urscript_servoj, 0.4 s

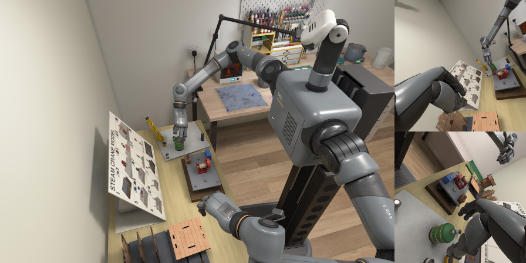R joints 41 85 -68 93 -44 47 66, 509 -279 112, 29 3 -96, -11 99 -1, 76, tips 17 0 123, 28 93 125, 6 93 124, -13 41 66. L joints -19 67 20 115 -61 58 127, 436 263 297, 20 -36 -91, -54 74 -41, 4, tips 17 -36 124, 24 -57 124, 6 -56 125, -13 -57 121. Torso joints 698. Base. Camera 525 620 948, -9 -73 -68, -99 13 -1
servoj([0.7157, 1.4829, -1.1910, 1.6244, -0.7755, 0.8232, 1.1575]) # right
rq_move(53) # right
set_thumb([0.017, 0.000, 0.123]) # right
set_index([0.028, 0.093, 0.125]) # right
set_middle([0.006, 0.093, 0.124]) # right
set_ring([-0.013, 0.041, 0.066]) # right
servoj([-0.3286, 1.1769, 0.3464, 2.0068, -1.0607, 1.0173, 2.2084]) # left
rq_move(245) # left
set_thumb([0.017, -0.036, 0.124]) # left
set_index([0.024, -0.057, 0.124]) # left
set_middle([0.006, -0.056, 0.125]) # left
set_ring([-0.013, -0.057, 0.121]) # left
set_torso([0.698])
set_base([0.000, 0.000, 0.0000])

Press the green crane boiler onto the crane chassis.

servoj([0.6826, 1.5010, -1.1908, 1.6549, -0.7722, 0.7267, 1.1931]) # right
set_middle([0.006, 0.093, 0.125]) # right
servoj([-0.3296, 1.1767, 0.3472, 2.0075, -1.0612, 1.0170, 2.2083]) # left
set_thumb([0.017, -0.036, 0.123]) # left
set_index([0.024, -0.056, 0.124]) # left
set_middle([0.006, -0.057, 0.125]) # left
set_ring([-0.014, -0.058, 0.121]) # left
set_base([0.000, 0.000, 0.0004])
